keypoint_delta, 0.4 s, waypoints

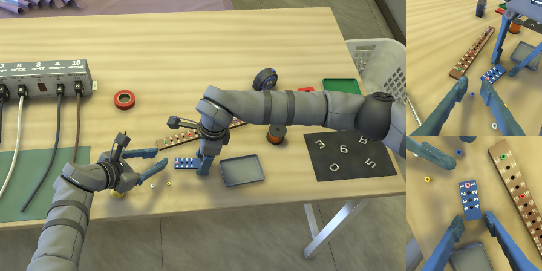R 45 926 510, -8 100 0, -1 0 100, 41. L -76 902 502, 60 56 57, 67 3 -74, 24. Camera 942, 4 84 54, 100 -5 0

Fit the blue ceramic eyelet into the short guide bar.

R500500500500500521500500479 L489499518517501460531504471
